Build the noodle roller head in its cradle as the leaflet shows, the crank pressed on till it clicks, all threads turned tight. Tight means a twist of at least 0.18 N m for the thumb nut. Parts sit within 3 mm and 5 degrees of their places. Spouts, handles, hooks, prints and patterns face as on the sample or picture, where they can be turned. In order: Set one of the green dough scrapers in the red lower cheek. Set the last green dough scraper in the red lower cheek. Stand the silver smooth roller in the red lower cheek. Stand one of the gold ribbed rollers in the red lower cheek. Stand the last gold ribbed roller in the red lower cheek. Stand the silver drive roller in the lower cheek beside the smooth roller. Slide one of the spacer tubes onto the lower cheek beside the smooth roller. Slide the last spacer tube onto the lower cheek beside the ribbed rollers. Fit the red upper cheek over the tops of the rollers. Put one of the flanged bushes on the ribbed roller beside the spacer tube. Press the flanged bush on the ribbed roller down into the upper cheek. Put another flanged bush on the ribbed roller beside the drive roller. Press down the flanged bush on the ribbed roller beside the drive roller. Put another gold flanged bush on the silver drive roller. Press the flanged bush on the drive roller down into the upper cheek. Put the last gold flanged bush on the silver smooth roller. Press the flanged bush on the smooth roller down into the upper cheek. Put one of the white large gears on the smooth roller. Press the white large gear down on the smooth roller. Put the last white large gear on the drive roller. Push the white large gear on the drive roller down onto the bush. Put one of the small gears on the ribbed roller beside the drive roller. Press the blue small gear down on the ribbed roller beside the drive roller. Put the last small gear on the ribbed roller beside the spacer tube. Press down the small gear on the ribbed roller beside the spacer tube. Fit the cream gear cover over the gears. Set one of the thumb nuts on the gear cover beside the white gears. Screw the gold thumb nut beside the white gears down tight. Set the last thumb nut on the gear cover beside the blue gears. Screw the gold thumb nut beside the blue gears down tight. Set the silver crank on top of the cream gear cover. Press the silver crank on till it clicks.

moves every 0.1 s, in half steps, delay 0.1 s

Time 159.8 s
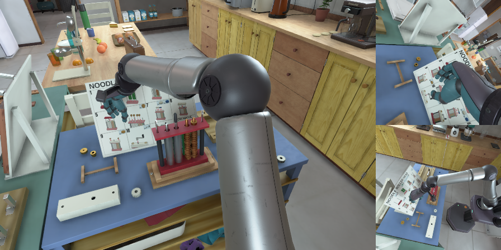C537 R434609406501599510416496554033t515523624i521571625m504571625r487571622l472574610e514537320

R381564516502488499500
R383566514503488498500
R387574514502488499500
R398584512504490499500
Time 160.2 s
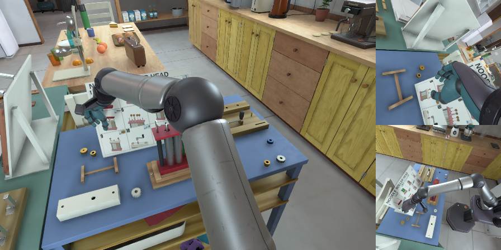C537 R414620409502599511413496548033t515523624i521571625m504571625r487571622l472574610e500549328

R418598510503492501500
R438604507503494501500
R463600505
R479588501
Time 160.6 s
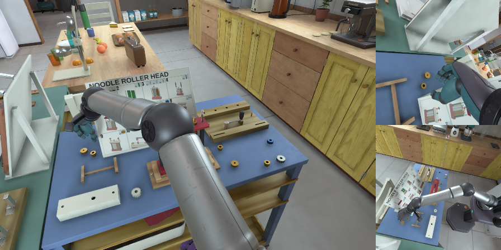C537 R400636410502599512410496544033t515523624i521571625m504571625r487571622l472574610e488564334

R493566500501498502500
R499546498
R502526499
hold
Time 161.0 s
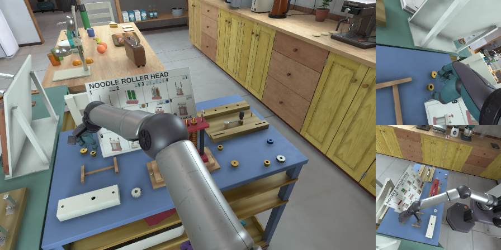C537 R398647411501599513410496543033t515523624i521571625m504571625r487571622l472574610e485572336

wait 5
R504496499
hold
hold
hold
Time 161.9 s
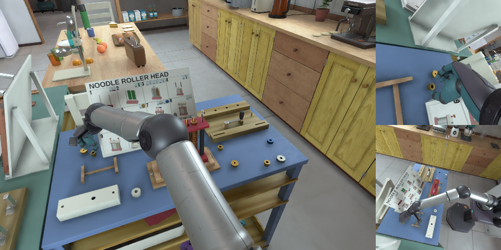C537 R398648411501599513410495543033t515523624i521571625m504571625r487571622l472574610e485572336

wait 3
R501512497t500505500i500495500m500496500r500494500l500496500
R501524497
R501534497t500505500i500495500m500496500r500494499l500496500
R501532497t500504500i500495500m500496500r500494499l500495500
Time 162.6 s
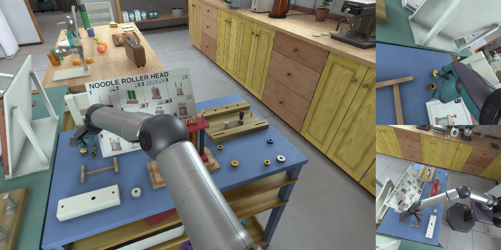C537 R398650411501599513410495543027t515526624i521568625m504568625r487567622l472571610e485573336

Rt500504500i500495500m500496500r500494500l500495500
R503508498t500504500i500495500m500496500l500494500
Rt500504500i500495500m500495500r500495500l500494500
Rt500499500i500499500m500495500r500495500l500494500
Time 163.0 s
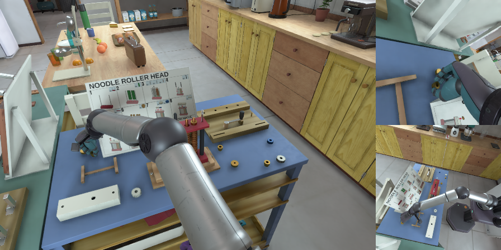C537 R398654411501599513410495543017t515531624i521562626m504563625r487560622l472565610e484575337

Rt500503499i500497499m501500500r500497500l500495500
Rt501511497i500495498m500500499
Rt501515496i500493498m500499499
Rt501513496
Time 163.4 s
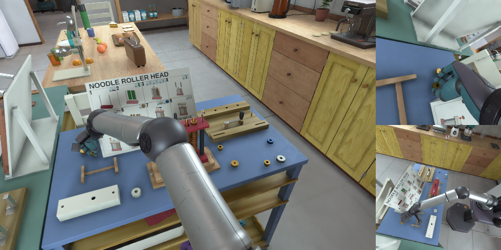C537 R398654411501599513410495543015t515531624i521561626m504562625r487556622l472558610e485575337

Ri499492498m500496499
Ri499491497
R502490499t501512497m501495498
R502472499
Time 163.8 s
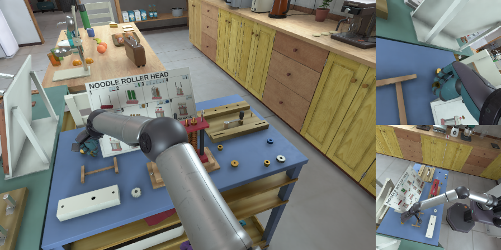C537 R398654411501599513410495543014t515533624i521561626m503562625r487556622l472558610e485575337

R502442499t501513496
R503408498
R512384497t502514495i499491497
R524368494500502500500
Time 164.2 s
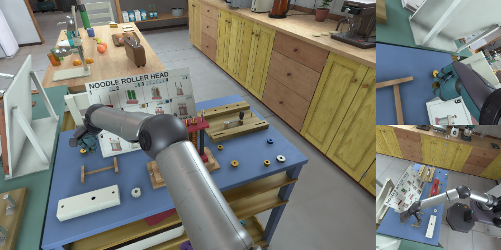C537 R398647411501599513410495543014t515533624i521561626m504562625r487556622l472558610e485571336

R544368490500504500500t502515495
R568376487500506500500
R590392484500508500500i499490497
R608410479500510500500m500495498
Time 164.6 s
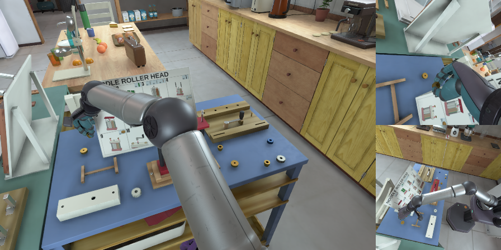C537 R404626410501599513411495545014t516533624i521561626m504562625r487556622l472558610e491559332

R619424477499512498500t502516495
R628432476499512498500
R628436476499512498500
R631436477500512500500
